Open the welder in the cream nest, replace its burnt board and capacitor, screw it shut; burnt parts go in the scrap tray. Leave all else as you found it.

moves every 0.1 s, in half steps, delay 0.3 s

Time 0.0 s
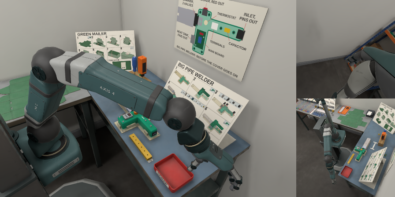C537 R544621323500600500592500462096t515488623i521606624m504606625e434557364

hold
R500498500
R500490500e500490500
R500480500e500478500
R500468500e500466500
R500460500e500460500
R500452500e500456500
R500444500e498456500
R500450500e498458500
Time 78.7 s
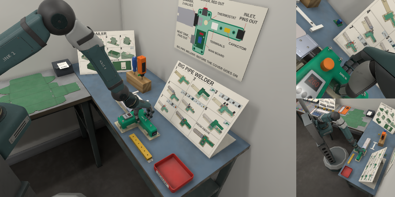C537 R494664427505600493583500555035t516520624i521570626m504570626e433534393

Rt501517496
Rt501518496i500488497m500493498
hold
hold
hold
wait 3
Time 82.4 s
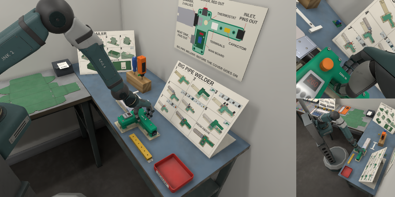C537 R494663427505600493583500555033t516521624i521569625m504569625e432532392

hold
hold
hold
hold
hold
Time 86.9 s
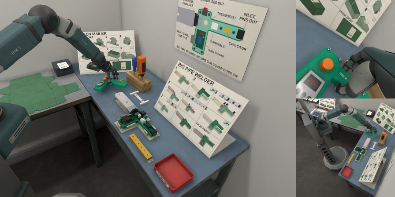C537 R443663511508600497536500593033t516521624i521569625m505569625e404545430

R500512500
hold
hold
hold
Rt501509499i500494499m500497499
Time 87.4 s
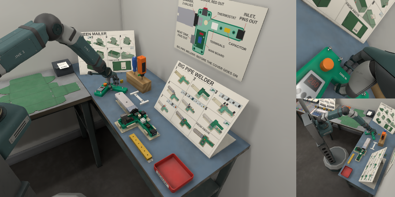C537 R443671510508600497536500593033t516521624i521569625m505569625e405553432

Rt501500500i500499500m500499500
Rt500498500i500502500m500502500
Rt500496500i500504500m500505500
Rt499491500i500512500m500513500
Rt499488500i500514500m500514500
Rt500493500m500509500
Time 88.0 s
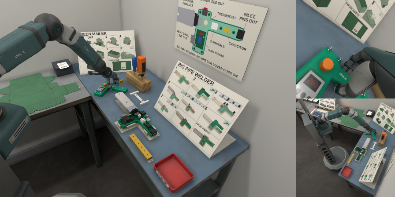C537 R443671510508600497536500593036t516519624i521570626m505570626e405553432

Ri500504500
Ri500501500m499501500
hold
hold
hold
R500474500
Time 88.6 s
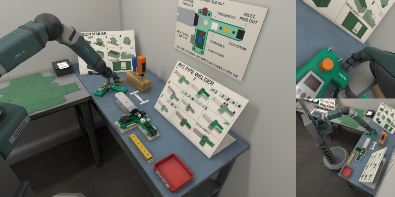C537 R443671510508600497536500593060t515509624i521584626m504585626e405553432

R500450500
R500440500
R500450498
R500470500
hold
hold
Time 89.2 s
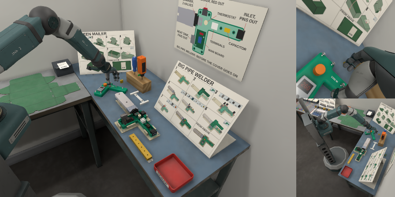C537 R443661510508600497536500593060t516509624i521584626m504585626e404545429

hold
Ri500501500m500499500
Rt500495501i499506501m500488496
Rt500488500i497514500m501470481
Rt500482499i495517499m502465463
Rt500484498i496514497m502474460
Rm501488472
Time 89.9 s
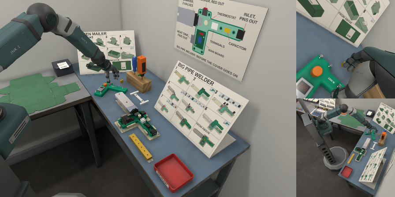C537 R443659510508600497536500593061t515508625i521586626m504581625e404544429

hold
Rm500498493
Rm500500495
hold
hold
